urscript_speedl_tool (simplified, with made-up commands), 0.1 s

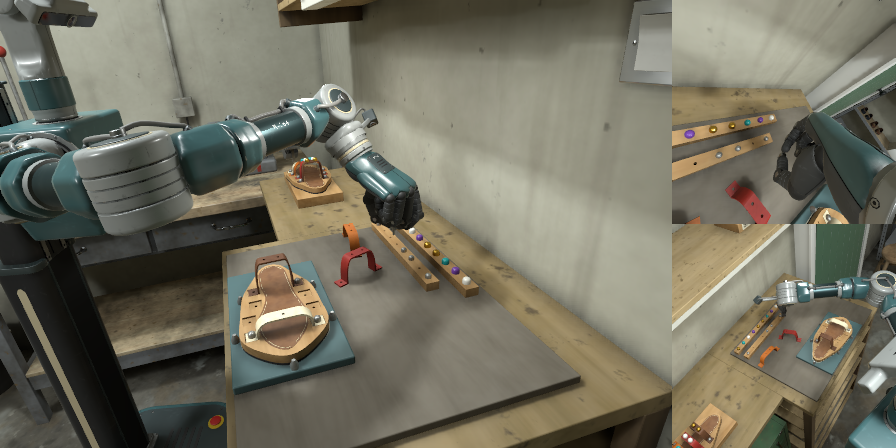R 74 302 619, 1 100 0, 82 -1 -57, 1, tips 17 34 107, 19 55 108, 7 44 65, -9 40 58, -21 40 53. Base. Camera 415, -3 41 91, 100 8 0

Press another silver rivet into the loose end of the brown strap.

speedl(in_tool([-0.170, -0.157, -0.083, -0.02, 0.03, 0.17]), a=5)
rq_move(254)
set_thumb([0.000, 0.000, 0.000])
set_index([0.000, 0.000, 0.000])
set_middle([0.000, 0.000, 0.000])
set_ring([0.000, 0.000, 0.000])
set_little([0.000, 0.000, 0.000])
set_base([0.000, 0.000, 0.00])
